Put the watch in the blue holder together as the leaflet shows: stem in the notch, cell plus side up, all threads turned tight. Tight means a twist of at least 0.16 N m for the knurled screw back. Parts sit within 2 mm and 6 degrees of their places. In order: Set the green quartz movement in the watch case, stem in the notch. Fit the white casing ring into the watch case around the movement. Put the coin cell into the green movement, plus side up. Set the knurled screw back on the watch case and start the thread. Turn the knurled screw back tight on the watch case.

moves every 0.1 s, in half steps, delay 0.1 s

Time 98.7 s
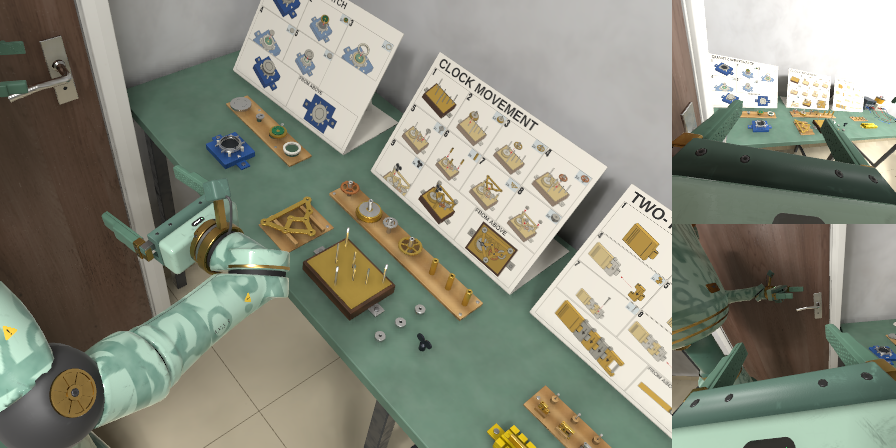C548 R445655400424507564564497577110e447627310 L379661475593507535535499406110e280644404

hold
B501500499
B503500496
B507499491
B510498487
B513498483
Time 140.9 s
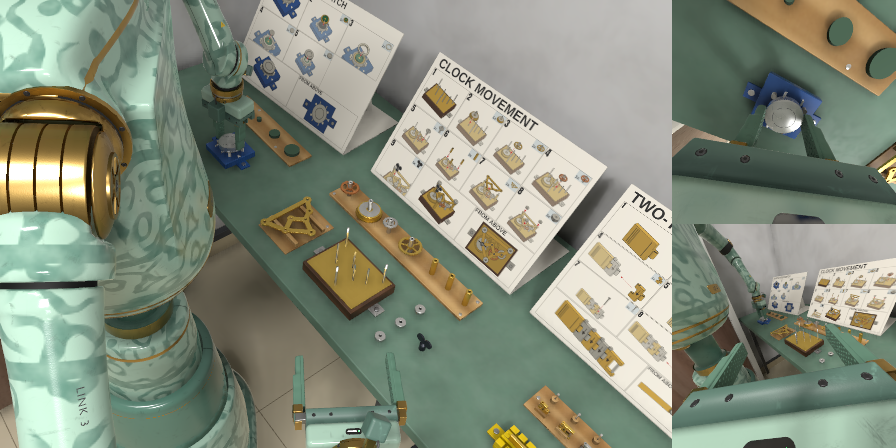C548 R517683355494507600600497507110e456649287 L456735519499600499573500432050e426618541

L502500498500610500500
L502500498500608500500
L502500498500600500500
L502500498500584500500
L500500500500550500500
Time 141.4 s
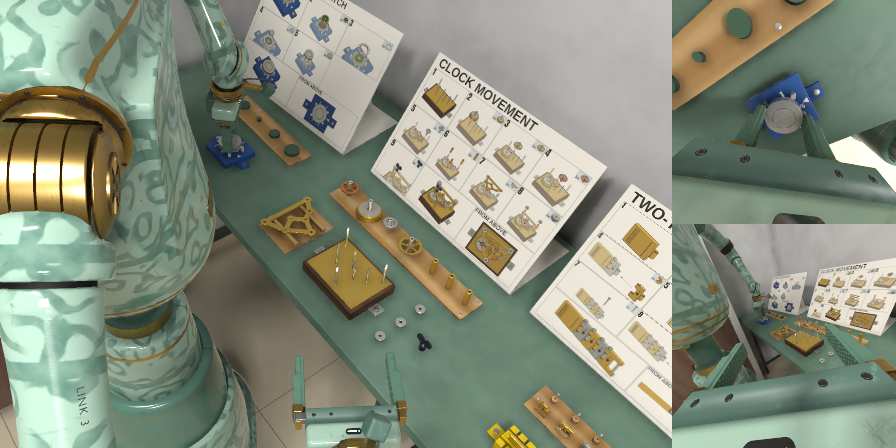C548 R517683355494507600600497507110e456649287 L456735519498600500484499401050e427618541

hold
L498500500500506500500
hold
L498500500500502500522
hold
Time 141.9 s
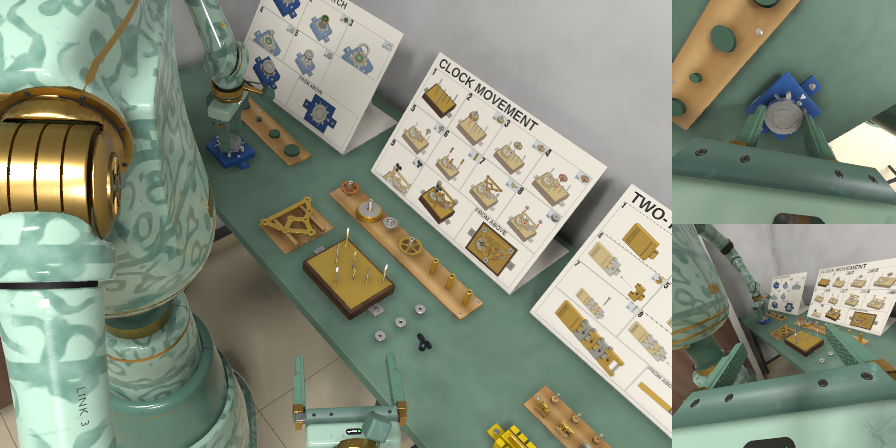C548 R517683355494507600600497507110e456649286 L456735519499600500471499404050e428618541

hold
L500498500500502500500
L500496500
L500484500
L500470502502500500500
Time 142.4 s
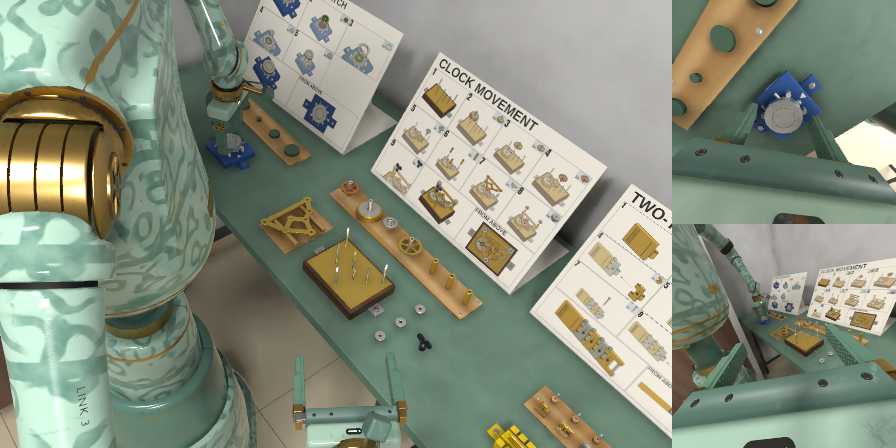C548 R517683355494507600600497507110e456649286 L456734519499600500470499405072e427617541

L503448507513500494500
L506432513526500488500
L509432522546500478500
L514438528561500469500
L520442529564500465500
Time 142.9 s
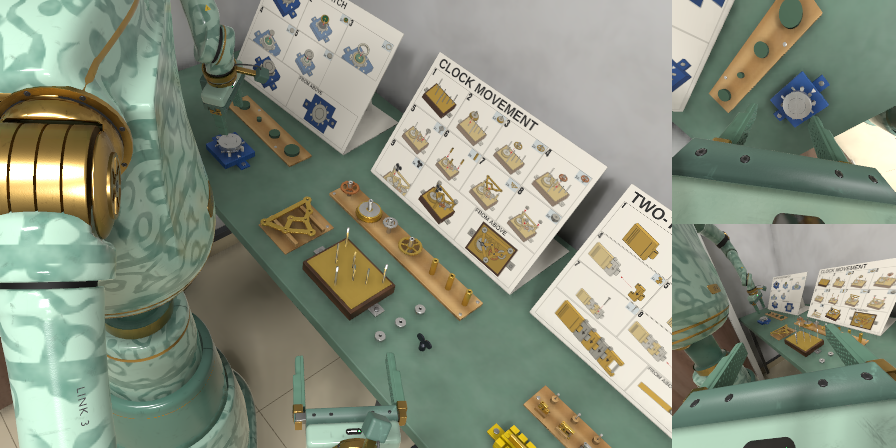C548 R517683355494507600600497507110e456649287 L457719523510596526471528408072e424608542

L519448523557500470500
L512464514537500479500
L505484505518500488500
L502496502
hold
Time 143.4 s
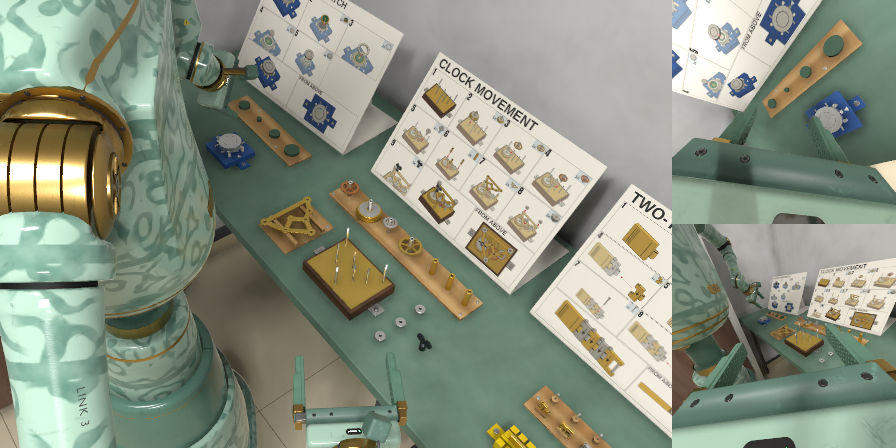C548 R517683355494507600600497507110e456649286 L460710527527578557479562425072e424614541

hold
hold
hold
hold
hold
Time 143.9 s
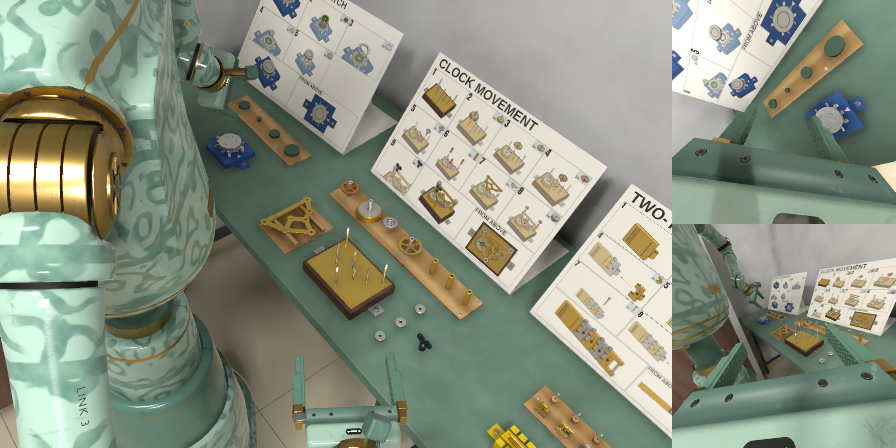C548 R517683355494507600600497507110e456649286 L461710527527577557479563425072e424615541

hold
hold
hold
hold
hold
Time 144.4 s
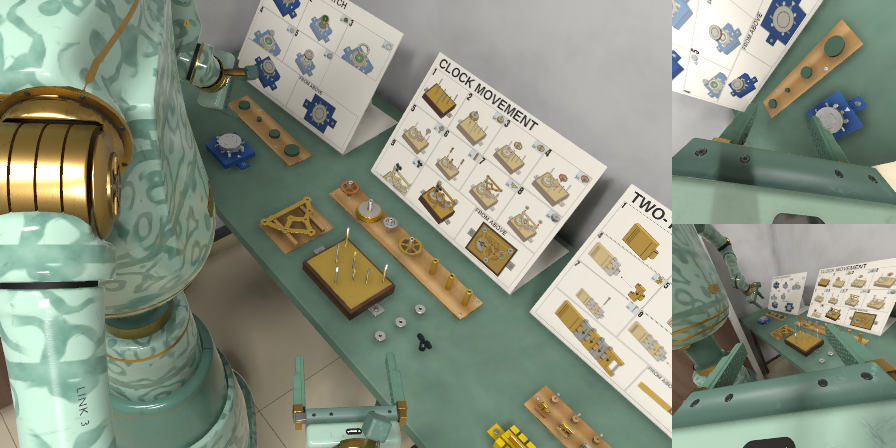C548 R517683355494507600600497507110e456649286 L461710527527577557479563425072e424615541

done
